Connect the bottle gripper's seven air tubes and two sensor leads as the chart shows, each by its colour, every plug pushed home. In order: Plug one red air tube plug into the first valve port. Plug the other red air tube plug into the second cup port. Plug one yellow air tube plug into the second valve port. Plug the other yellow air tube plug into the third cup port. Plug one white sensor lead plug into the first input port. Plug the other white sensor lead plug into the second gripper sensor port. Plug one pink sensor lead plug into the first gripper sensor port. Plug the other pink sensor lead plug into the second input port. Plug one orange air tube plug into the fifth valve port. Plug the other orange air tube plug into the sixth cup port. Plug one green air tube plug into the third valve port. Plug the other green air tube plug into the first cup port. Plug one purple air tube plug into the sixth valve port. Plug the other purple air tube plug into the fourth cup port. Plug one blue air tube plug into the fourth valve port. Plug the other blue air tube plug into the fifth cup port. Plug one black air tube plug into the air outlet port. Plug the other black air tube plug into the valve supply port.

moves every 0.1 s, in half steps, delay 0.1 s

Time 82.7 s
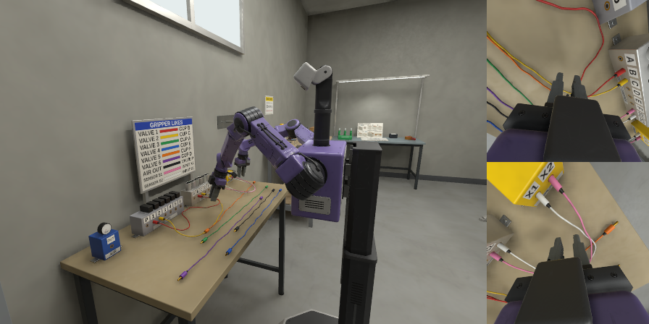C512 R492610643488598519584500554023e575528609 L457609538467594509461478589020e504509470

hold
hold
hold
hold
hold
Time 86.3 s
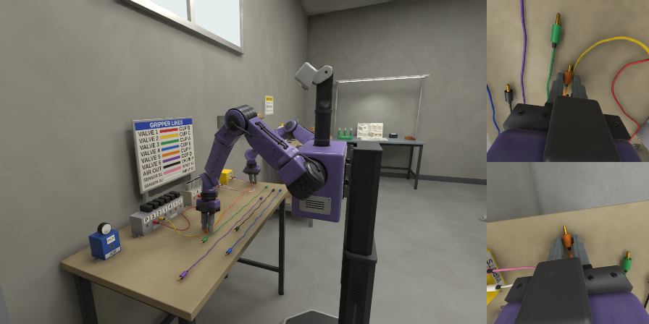C512 R515626655510597524593499464023e572529608 L457626489493598484409500540020e497507457

R500500500499502502496 L501500498500500500497
L500500500500500500497
R499500502500500500500
R500500500 L500500500
R500500500500500500482 L500500500500500500483
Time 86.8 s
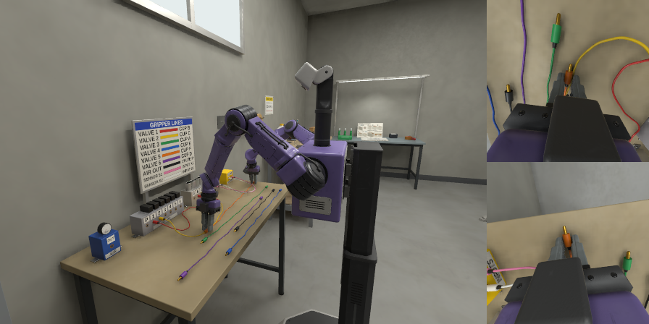C512 R515626655510597524593500463019e573529608 L457626489493598484409500541017e497507457

hold
hold
hold
R516488492 L503484500
R536474481 L508466499
R564462465500502500500e572450499 L514450498
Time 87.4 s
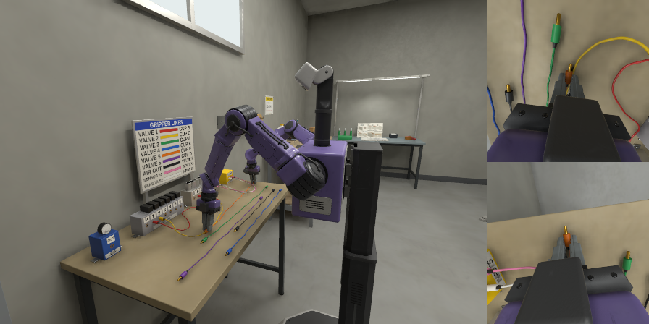C512 R515626655510597524593500463012e573529608 L457625489493598484409500541012e497507457

R589456451501506498500e590444495 L520448497e520468475
R606458441501510498500e603442490 L521452498
R608460437498510499500e603444480 L517456500
R592456436498506499500e594448471 L507452505500508500500
R565448440500496497500e575454467 L493446510500516500500
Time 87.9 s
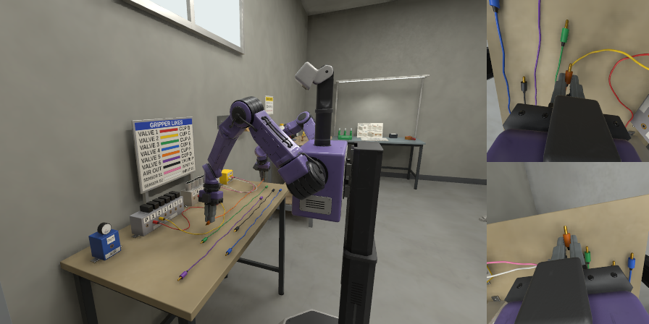C512 R534617645509597524591501459012e593516606 L461615488493598484409500541012e502500453

R503442458500480497500e533470477 L473444517500528500500
R442440478500466497500e489488492 L454448526500536500500
R396440495500458497500e456502503 L440454533500540500500
R380444500498456499500e442506505 L434458537498542499500
R381448499500454500500e440508504 L438460535500542500500
